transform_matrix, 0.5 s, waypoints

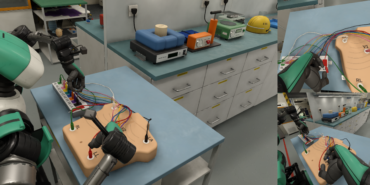R 311 -286 997, -34 60 -72, 87 50 0, 6, tips 18 32 107, 18 62 108, 7 43 74, -10 41 66, -21 39 59. L 376 53 967, -38 -45 -81, -75 -36 56, 6, tips 18 -32 107, 18 -62 108, 7 -44 74, -10 -40 66, -21 -39 60. Base. Camera 95 -792 1523, 51 68 -53, 82 -57 5
right matrix: -0.363 0.866 -0.343 0.311 0.628 0.499 0.597 -0.286 0.689 0.002 -0.725 0.997; gripper: 0.006; thumb: 0.018 0.032 0.107; index: 0.018 0.062 0.108; middle: 0.007 0.043 0.074; ring: -0.010 0.041 0.066; little: -0.021 0.039 0.059
left matrix: 0.536 -0.752 -0.385 0.376 -0.821 -0.357 -0.447 0.053 0.198 0.555 -0.808 0.967; gripper: 0.006; thumb: 0.018 -0.032 0.107; index: 0.018 -0.062 0.108; middle: 0.007 -0.044 0.074; ring: -0.010 -0.040 0.066; little: -0.021 -0.039 0.060
base: 0.000 0.000 0.000

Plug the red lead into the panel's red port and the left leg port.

right matrix: -0.363 0.867 -0.343 0.311 0.627 0.499 0.598 -0.286 0.689 0.002 -0.725 0.996; thumb: 0.017 0.032 0.107; middle: 0.007 0.044 0.074; ring: -0.010 0.041 0.065
left matrix: 0.732 -0.540 -0.416 0.372 -0.680 -0.621 -0.390 0.051 -0.047 0.568 -0.821 0.964; gripper: 0.005; middle: 0.007 -0.043 0.074
